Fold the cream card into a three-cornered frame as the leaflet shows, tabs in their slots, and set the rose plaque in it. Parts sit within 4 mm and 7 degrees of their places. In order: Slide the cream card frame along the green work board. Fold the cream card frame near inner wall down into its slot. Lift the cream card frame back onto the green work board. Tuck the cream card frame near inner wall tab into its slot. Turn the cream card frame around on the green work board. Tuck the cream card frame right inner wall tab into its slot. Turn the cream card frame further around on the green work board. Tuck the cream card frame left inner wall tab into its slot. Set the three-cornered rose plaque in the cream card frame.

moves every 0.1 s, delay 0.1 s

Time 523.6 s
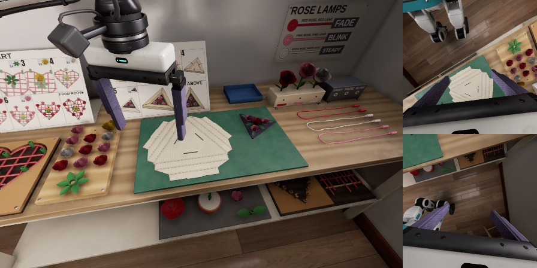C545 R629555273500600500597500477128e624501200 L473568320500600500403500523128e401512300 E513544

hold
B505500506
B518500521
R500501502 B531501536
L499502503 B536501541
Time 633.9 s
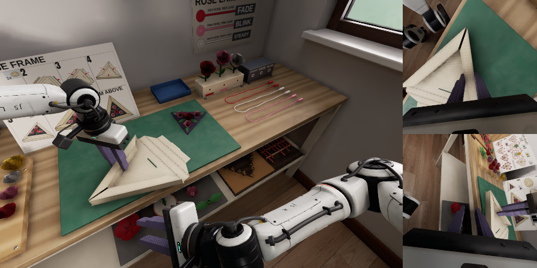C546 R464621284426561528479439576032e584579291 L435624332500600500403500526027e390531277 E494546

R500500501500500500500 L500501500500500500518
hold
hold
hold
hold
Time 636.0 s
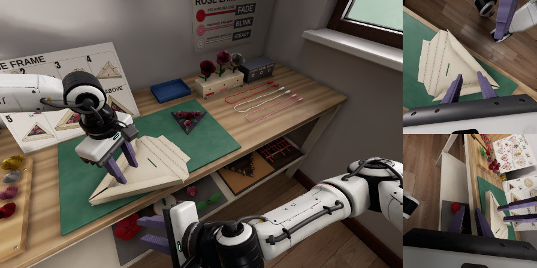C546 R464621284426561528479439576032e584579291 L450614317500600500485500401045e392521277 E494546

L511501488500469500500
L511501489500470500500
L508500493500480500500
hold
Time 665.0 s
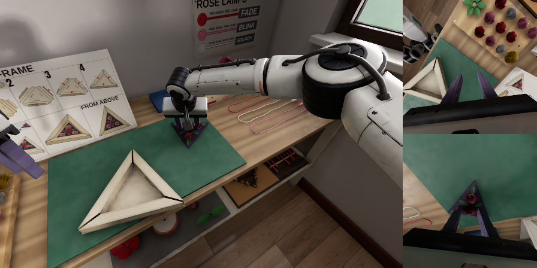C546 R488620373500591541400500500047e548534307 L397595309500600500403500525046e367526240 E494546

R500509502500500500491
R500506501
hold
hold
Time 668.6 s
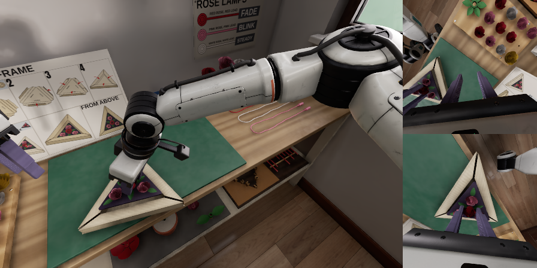C546 R453613309465594500474491404037e549530307 L397595309500600500403500525046e367526240 E494546

R500505501
R499503504499500499500
R498502505
R499502505500500500500
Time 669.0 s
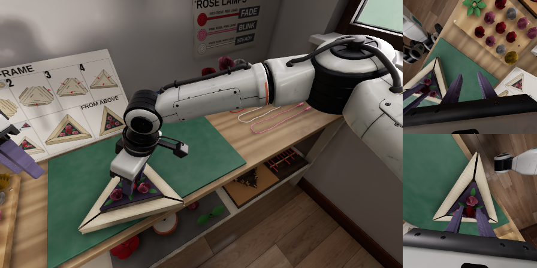C546 R452614311466594499474489404037e548532307 L397595309500600500403500525046e367526240 E494546

R500504502
R500505501
R500505500
R500505500
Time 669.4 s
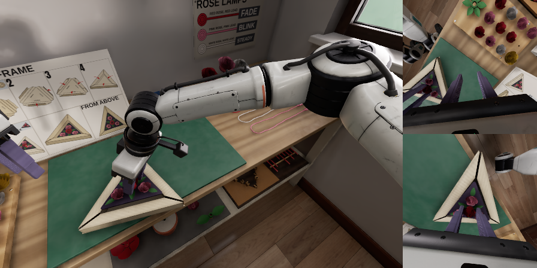C546 R452616311466594499474489404037e548533307 L397595309500600500403500525046e367526240 E494546

R500506500501500500500
R500505500503500501500
R500505498504500501500e501496500
R501505498504500501500e500495500
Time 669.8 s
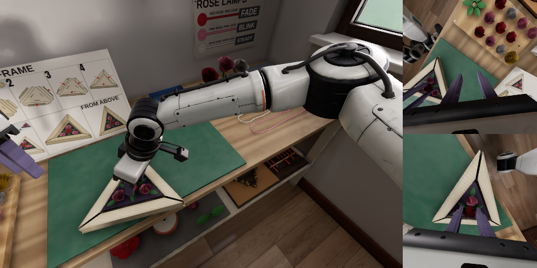C546 R452619311464593503474494404037e548534307 L397595309500600500403500525046e367526240 E494546

R500504498504500501500e499494499
R500505499504500501500
R500504499503500501500
R501504499503500501500
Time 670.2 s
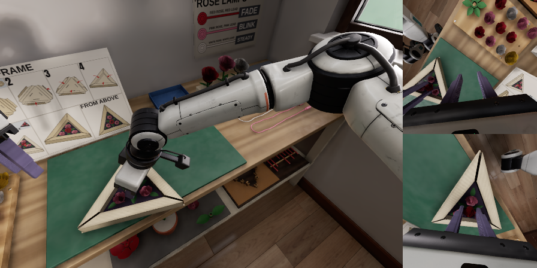C546 R452619310463593508474498403037e548531307 L397594309500600500403500525046e367526240 E494546

R501505499503500501500
hold
hold
R500500500500500500510
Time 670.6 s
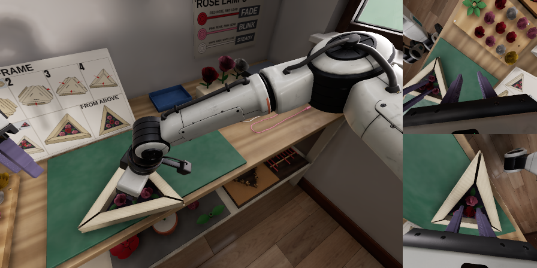C546 R453621310462592510474500403037e548531307 L397594309500600500403500525046e367526240 E494546

hold
hold
hold
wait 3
R501492500
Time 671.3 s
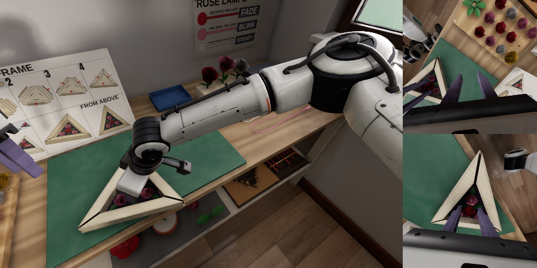C546 R453621310462592510474500403047e548531307 L397594309500600500403500525046e367526240 E494546

R504480499
R507466498
R509454498e515473498
R510449497e514469496
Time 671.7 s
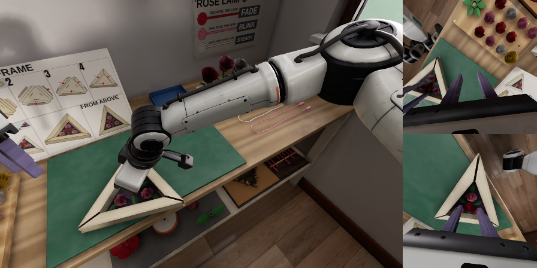C546 R455607309462592511474500403047e553523306 L397594309500600500403500525046e367526240 E494546

R510449497
R507464498
R502485499
hold
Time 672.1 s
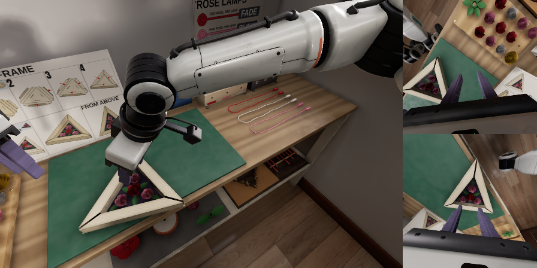C546 R458592309462592511474500403047e557515305 L397595309500600500403500525046e366526240 E494546

hold
hold
hold
hold
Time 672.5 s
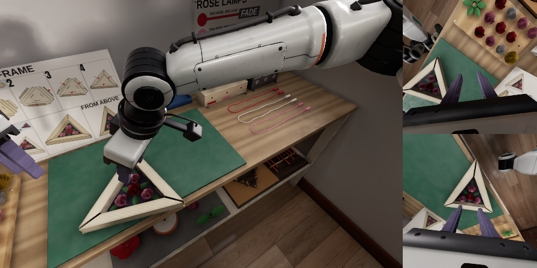C546 R458592308462592510474500403047e557515305 L397595309500600500403500525046e367526240 E494546

hold
hold
hold
hold
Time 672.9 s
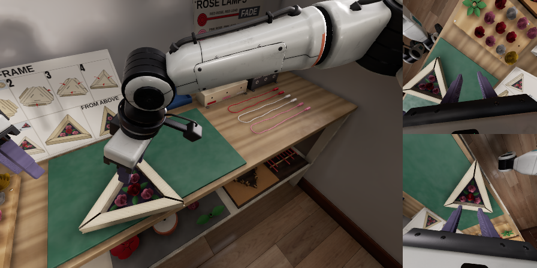C546 R458592308462592510474500403047e557516305 L397595309500600500403500525046e367526240 E494546

hold
hold
hold
hold
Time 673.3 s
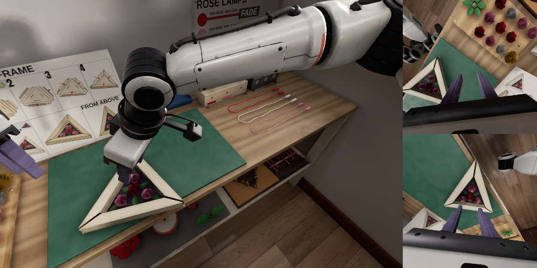C546 R458592308462592510474500403047e557516305 L397595309500600500403500525046e367526240 E494546

done
